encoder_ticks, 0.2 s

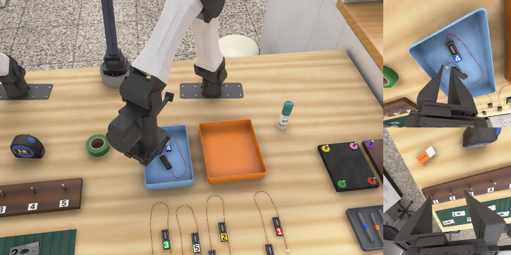R joints 1 28 70 85 91 0, 399 -295 921, -6 -2 -100, -3 100 -2, 75. L joints 33 15 110 53 90 1, 301 142 823, 3 -2 -100, 53 85 0, 18. Camera 834 208 1566, -63 3 -77, 2 100 1
2064,2372,2839,3017,3087,2048,75,2423,2216,3302,2648,3071,2060,18

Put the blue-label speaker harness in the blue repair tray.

2064,2372,2839,3017,3087,2048,75,2423,2216,3302,2652,3071,2060,18
